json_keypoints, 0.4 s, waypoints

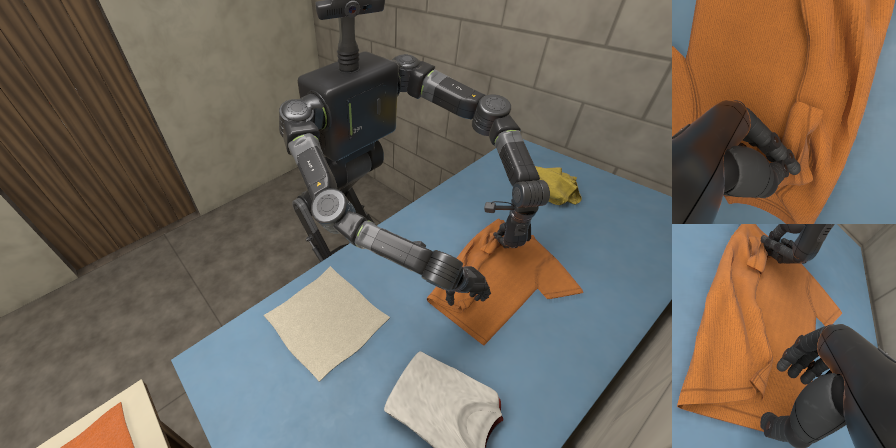R 608 -148 880, 0 0 -100, 14 99 0, 47, tips 15 16 124, 21 77 126, 4 78 125, -13 78 122, -27 80 109. L 527 140 848, -59 36 -72, -62 37 69, 0, tips 11 -50 121, 21 -43 123, 6 -54 128, -12 -47 122, -28 -49 110. Base. Camera 901 -694 1712, -61 39 -69, 61 79 -9
{"right": {"points": [607.9, -147.8, 1000.4, 603.0, -181.0, 880.5, 612.2, -114.7, 880.4], "thumb": [14.8, 16.0, 124.2], "index": [20.8, 77.5, 125.7], "middle": [4.1, 78.2, 125.4], "ring": [-12.9, 77.9, 121.6], "little": [-27.4, 80.3, 109.0]}, "left": {"points": [597.9, 97.3, 934.3, 520.8, 144.2, 854.6, 533.2, 136.7, 840.7], "thumb": [11.4, -50.5, 120.7], "index": [20.8, -42.8, 122.9], "middle": [6.1, -54.4, 128.1], "ring": [-12.4, -47.2, 122.0], "little": [-27.7, -48.9, 109.6]}, "base": [0.0, 0.0, 0.000]}

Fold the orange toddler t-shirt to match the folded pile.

{"right": {"points": [607.1, -135.0, 994.3, 587.3, -161.2, 874.3, 626.2, -108.2, 874.3], "thumb": [15.0, 15.8, 124.2], "index": [20.8, 77.6, 126.0], "middle": [4.1, 78.1, 125.3], "ring": [-13.0, 78.0, 121.5], "little": [-27.3, 80.2, 109.0]}, "left": {"points": [590.7, 102.2, 942.1, 519.1, 144.0, 854.8, 532.6, 136.3, 842.3], "thumb": [19.8, -78.1, 103.3], "index": [18.4, -26.9, 113.7], "middle": [4.9, -38.0, 119.6], "ring": [-12.4, -47.4, 122.0], "little": [-27.5, -49.4, 109.6]}, "base": [-0.1, -0.1, 0.000]}
